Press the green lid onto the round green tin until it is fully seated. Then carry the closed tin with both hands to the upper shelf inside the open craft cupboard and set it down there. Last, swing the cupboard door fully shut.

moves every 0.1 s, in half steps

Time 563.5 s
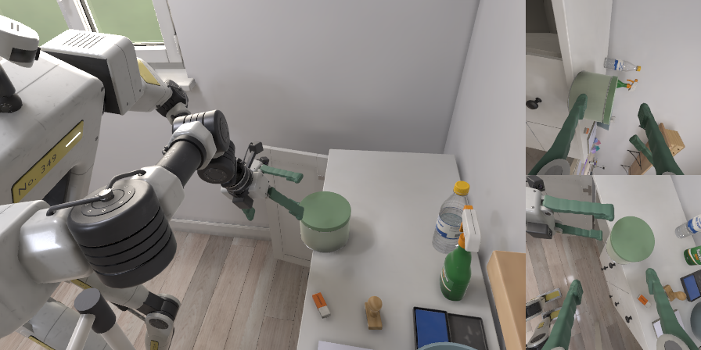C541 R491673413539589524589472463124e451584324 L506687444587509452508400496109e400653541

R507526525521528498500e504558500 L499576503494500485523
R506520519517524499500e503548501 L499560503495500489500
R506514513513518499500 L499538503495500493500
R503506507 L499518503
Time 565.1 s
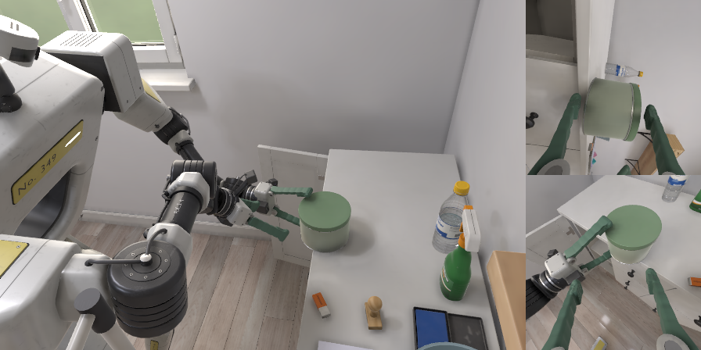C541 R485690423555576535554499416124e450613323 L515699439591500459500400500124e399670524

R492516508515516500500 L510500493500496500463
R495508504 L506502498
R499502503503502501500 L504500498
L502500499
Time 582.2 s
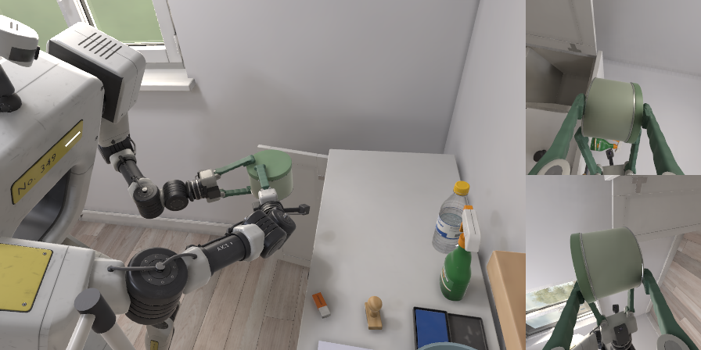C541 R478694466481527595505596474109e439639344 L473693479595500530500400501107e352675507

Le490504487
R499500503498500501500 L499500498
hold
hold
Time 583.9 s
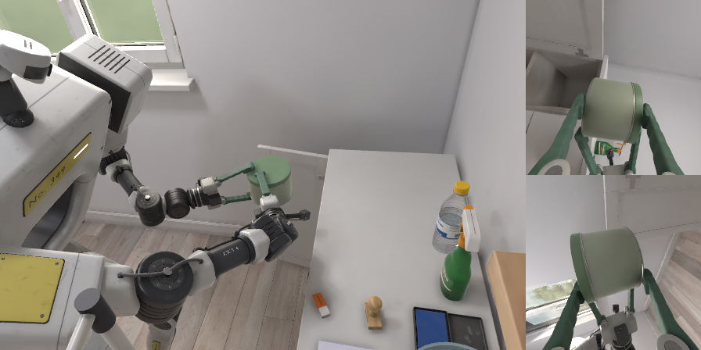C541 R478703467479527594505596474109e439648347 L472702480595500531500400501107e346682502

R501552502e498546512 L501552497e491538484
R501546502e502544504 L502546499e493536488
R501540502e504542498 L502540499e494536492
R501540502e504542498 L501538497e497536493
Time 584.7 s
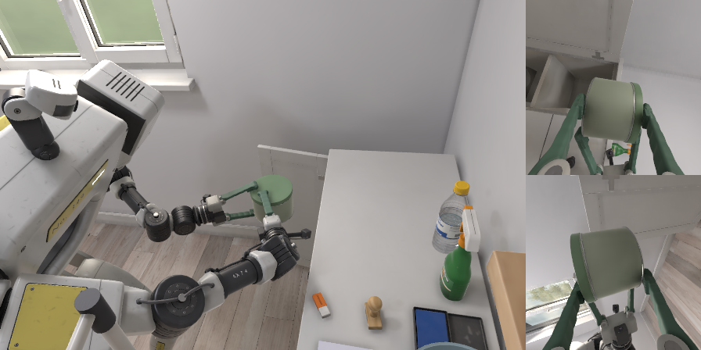C541 R478721467479527594505596474109e439668348 L472721479595500531500400501107e344698498

R499540503e504544498 L502540499e497534493
R501542502e504544498 L502540499e499536492
R499540503e505546496 L502540499e497536493
R501538502498500501500e506546493 L501538497e497536493
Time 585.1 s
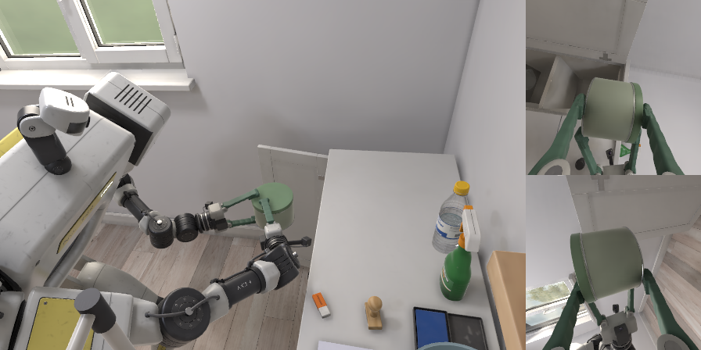C541 R478731467479527594505596474109e440678347 L472730479595500531500400501107e343705497

R499542503e507550495 L501542497e499536492
R501542502e506552493 L502540499503500501500e499538492
R499542503e505556491 L502542499e497538493
R499544503e505556491 L501544497e499538492
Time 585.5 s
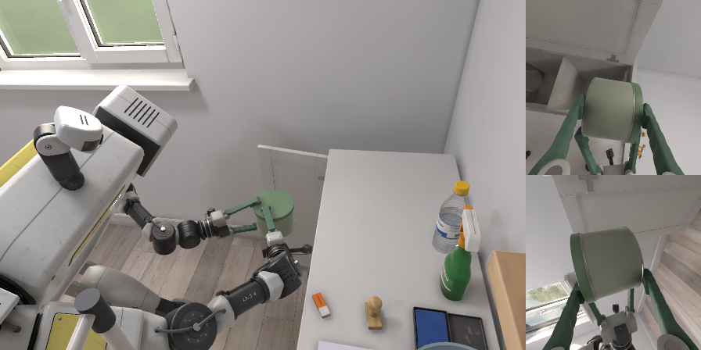C541 R478740467479527594505596474109e442689346 L472740480595501531500400501107e342713495

R499546503e503556492 L501544497e499538492
R501544502e504556494 L502542499e499538492
R499542503e505558491 L502542499e499538494
R499542503e504560489 L502540499e499538494
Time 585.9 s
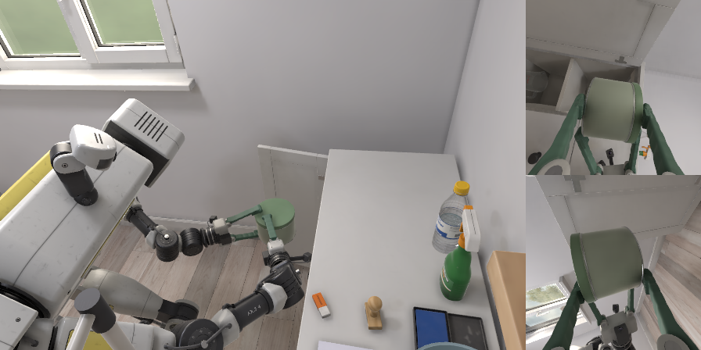C541 R478750467479527594505596474109e443701344 L472749479595501531500400501107e342721494

R499542503e504562489 L501540497e499538492
R499542503e504564489 L501542497e499538492
R501542502e503564492 L501542497e499540492
R501542502e501564493 L502542499e498538490
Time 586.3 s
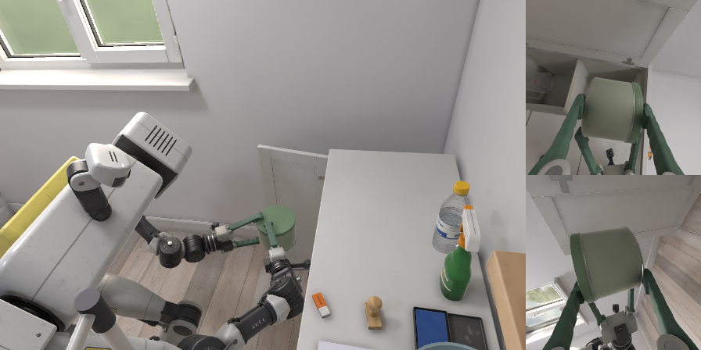C541 R478759467479527594505596474109e444715342 L472758479595501531500400501107e341729493

R501542502e501564493 L502540499e498538490
R499538503e500566491 L501538497502500499500e498536490
R501532502e500566489 L501532497e497534493
R499524503e499556494 L502522499e497528493
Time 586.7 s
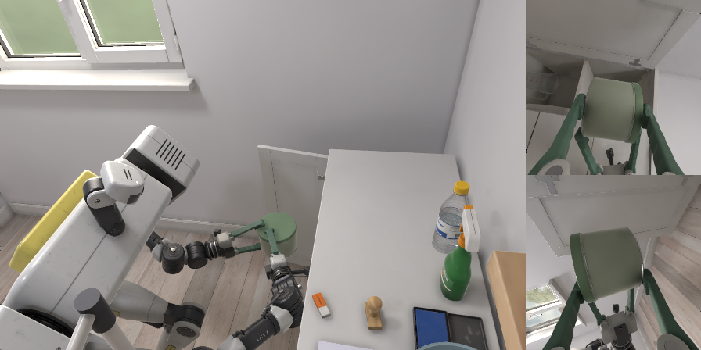C541 R478767467479527594505596474109e444729341 L473766479595500531500400501107e340737491

R499516503499500498500e497538499 L500514500e495518489
Re494520502 L499508498e495508489
L499502498e499502492
hold
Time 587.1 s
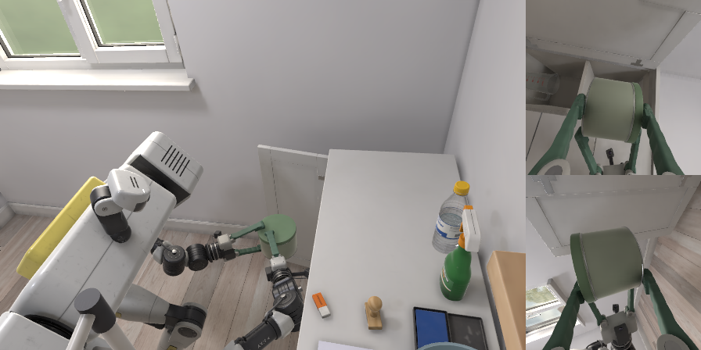C541 R478769467479527594506596474109e444734341 L472769479595500531500400501107e339739490

hold
hold
hold
hold
Re505498491
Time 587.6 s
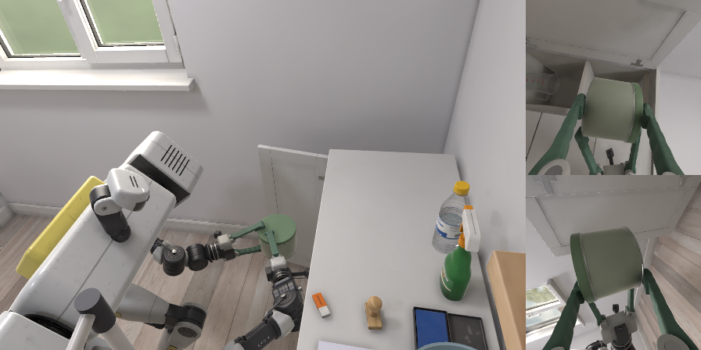C541 R478769467479527594506596474109e444734341 L472769479595500531500400501107e339739490

Re512492482
Re516486478
Re519482479
Re520480480
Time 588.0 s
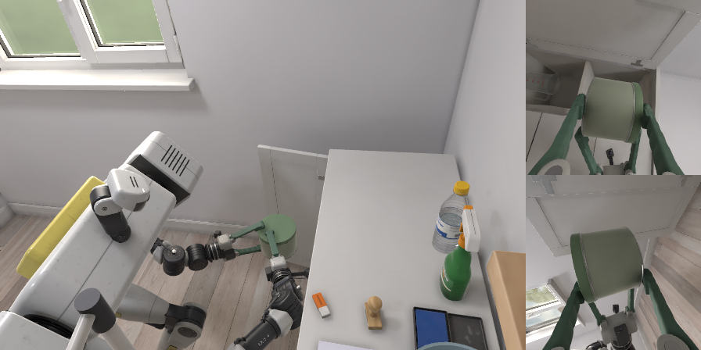C541 R478769467479527594506596474109e447731337 L472769479595500531500400500107e339739490

Re518480481
Re519478483
R500500500500500500500 L500500500500500500500
hold
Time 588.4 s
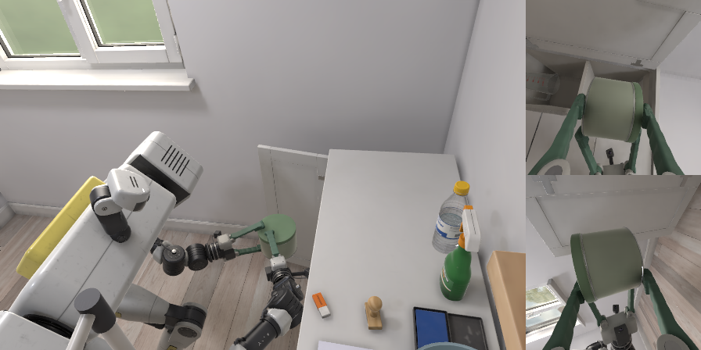C541 R478769467479527594506596474109e449729335 L472769480595500531500400501107e339739490

hold
hold
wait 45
Re506494493
hold
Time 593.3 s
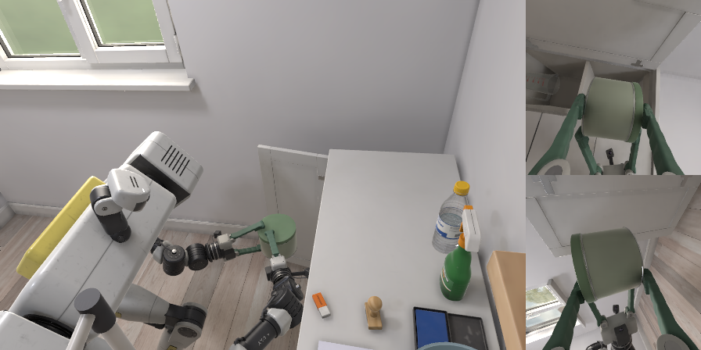C541 R478769467479527594506596474109e449729335 L472769480595500531500400501107e339739490

hold
L500500500
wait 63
R504500514e515478504 L504500514
R506500528e513472520 L507500527
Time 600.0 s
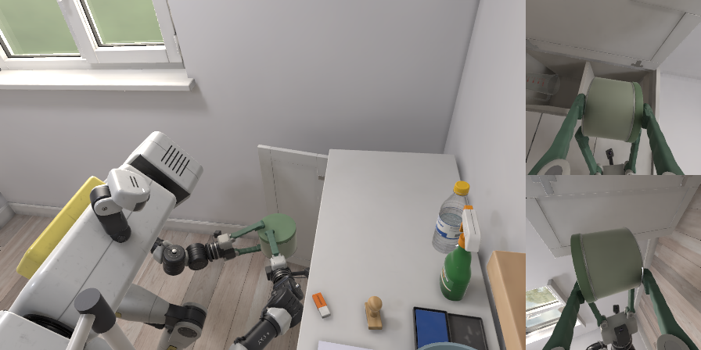C541 R478769468479526594505596474108e450729335 L473769481595500531499400501107e339739491

R499502498500500500500 L498502496
hold
hold
hold
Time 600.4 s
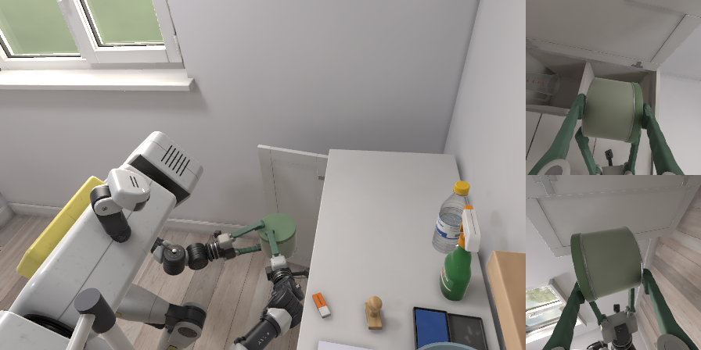C541 R478769467479526594505597475107e449729335 L472769481595500532500400502107e339739490

hold
hold
R500492500e501488502 L500490496e487490480
R500480500e497474503 L500478496e476478460
R499476503e496468506 L499476498e474474455
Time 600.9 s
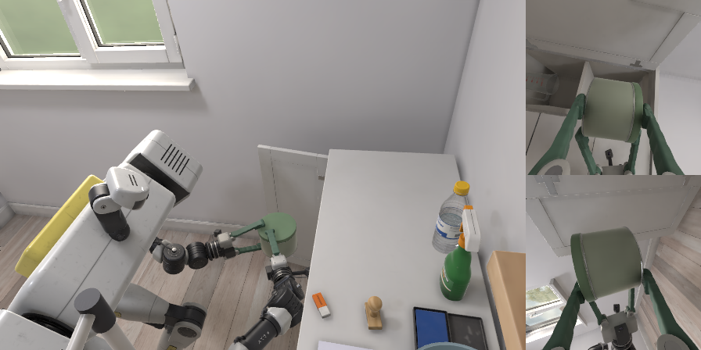C541 R478767467479525594505597475107e449726335 L473766480595500532500400501107e337737486

Re496480506 L497488499e480482459
Le488492472
hold
hold
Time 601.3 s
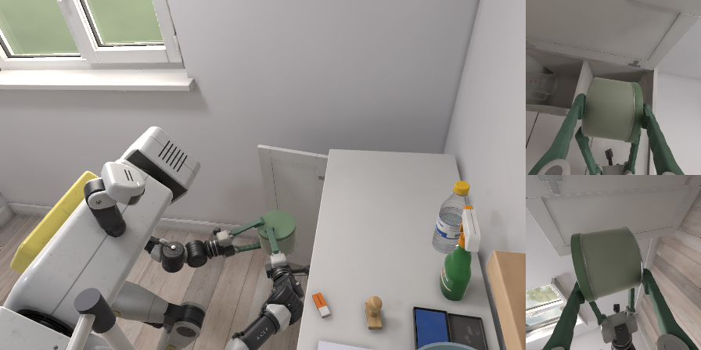C541 R478765467479525594505597475107e449724336 L472765480595500532500400501107e334734480

hold
hold
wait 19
R503500512498502501500 L503498507503502501500
R507502521498504501500 L509498520501504502500
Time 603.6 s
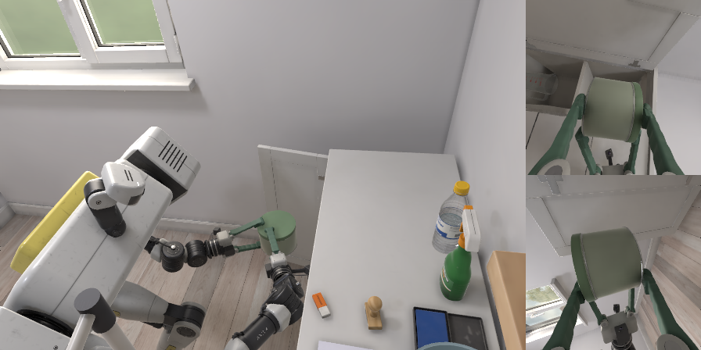C541 R478765468479525595505597475107e449724337 L473765481595501531500400501107e334734481

R512506534499508503500 L518502531502508504500
R520510541499512503500 L526506541502512504500
R528518540496518502500 L537516541501516502500
R536526532494522502500 L546524535499520503500
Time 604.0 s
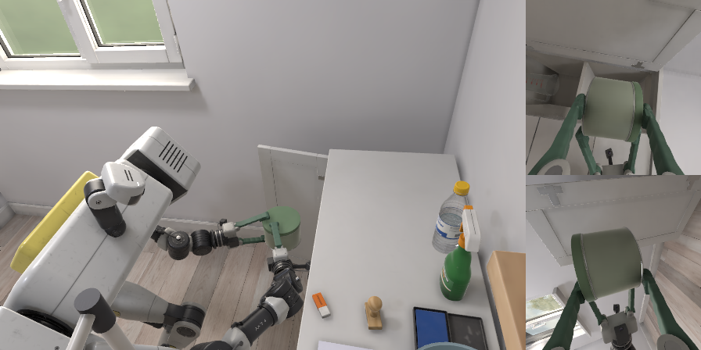C541 R483767476487525596501597475107e446724345 L478767489597503522503400501107e338732494

R541532524494526502500 L555530526499524503500
R544536516494530502500e483518507 L560534518499528503500
R544538507493530503500e487516499 L560536509499528503500
R545538498493530505500e490514498 L563536499497528503500
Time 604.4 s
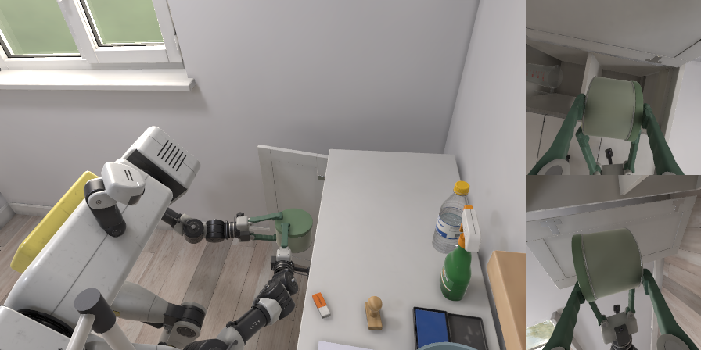C541 R492775479507527596494596474107e442728347 L490774493600505502505400503107e350732512

R548536490492530506500e494510496 L566536491498528505500
R547534484491528504500e494508496 L565534485497528503500
R548532479493526503500e493508499 L563532479497526503500
R546528476493524503500e495506498 L561528476499524503500
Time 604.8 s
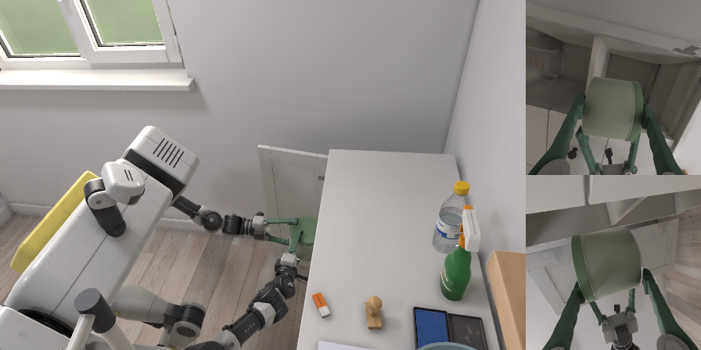C541 R502782476527530592485595473107e440731347 L504782490598507480508400505107e366734523

R544524476493522503500e496506500 L559524475499522503500
R539522479494520501500e498502501 L551522476499518503500
R528520484494514501500e500498504 L538520481501514502500
R519520488496508500500e501494506 L525518487502508499500
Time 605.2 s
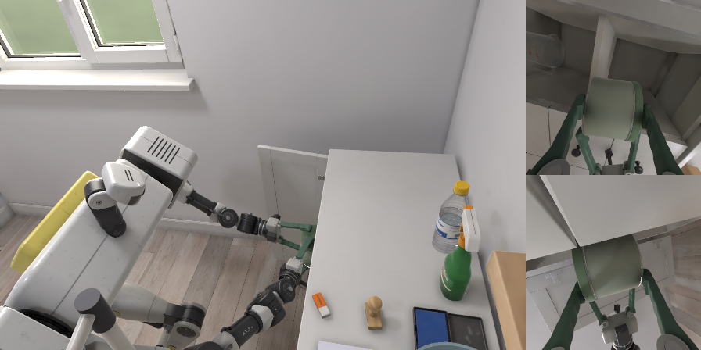C541 R511786472540533586480594473107e439732347 L514787485594507465510401506107e379737526

R510516493496504500500e503494507 L515514494503504501500
R506512498496502500517e504494505 L507510497
Re505494502 L504506498503500501500
hold
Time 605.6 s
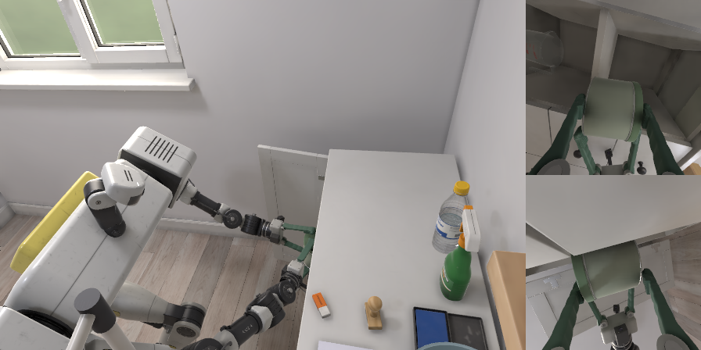C541 R512789471542533584479594473117e439731348 L516789484593506464509401505107e382738525

L500506500
hold
R500500500500500500500 L506506504500498504500
L514504507502494504500
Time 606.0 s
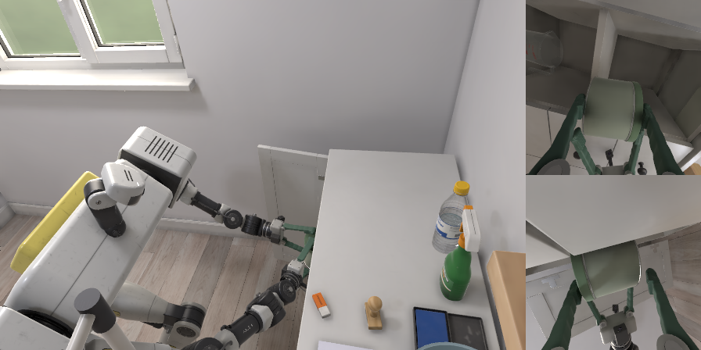C541 R512789471542534584479594472124e439731348 L517789485593507464509401505107e383738525

L523506514503488501500
L531508517503486501500
L537510515506484498500
L540512511508480494500
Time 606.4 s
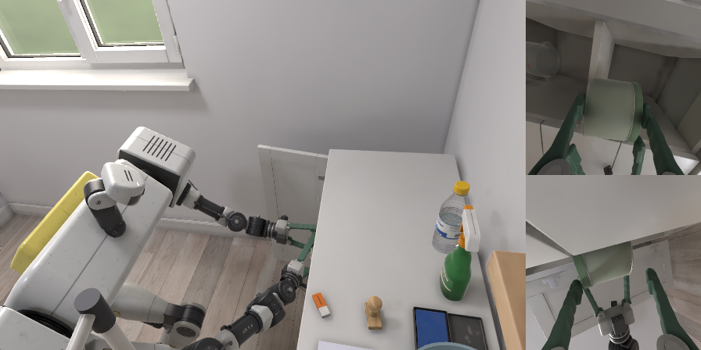C541 R512789471542534584479594472124e439731348 L524789487596505472506400504107e385743521

L542514510508478492500
L540512507506480493500
L538510501506482498500
L534508498503484501500
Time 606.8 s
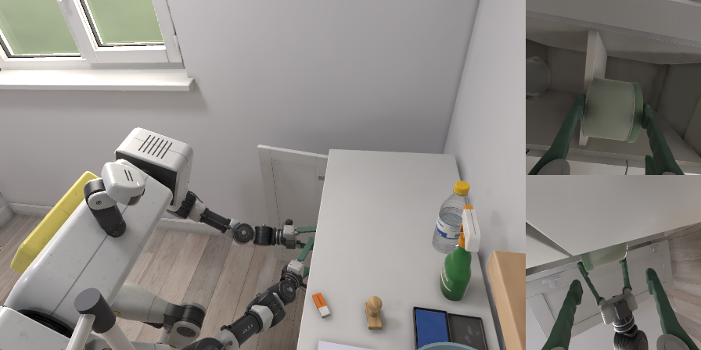C541 R512789471542534584479594472124e439731348 L533791489599500487500400499107e390751510

L525506498501488502500
L517506499501492502517
L508506499
L502506499500498500500
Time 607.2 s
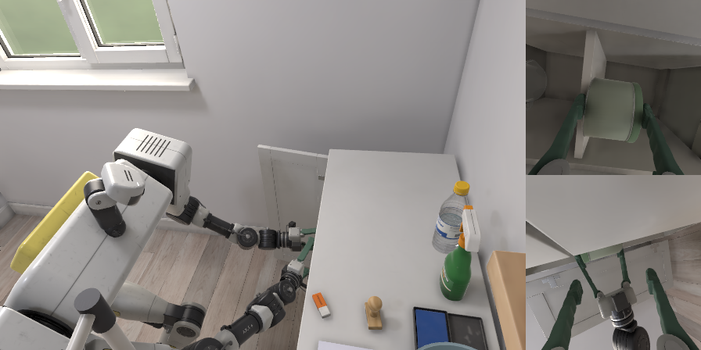C541 R512789471542534584479594472124e439731348 L537791488600500493500400498109e393754506

hold
hold
hold
hold
hold
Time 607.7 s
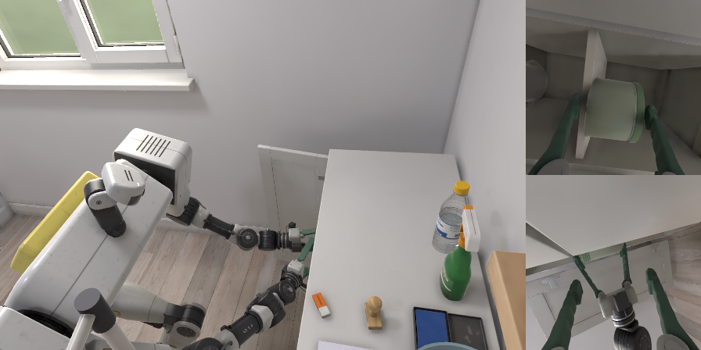C541 R512789471542534584479594472124e439731348 L537791488600500493500400499124e393754505

L488500503
L476498504
L463492505
L459486505498504501500
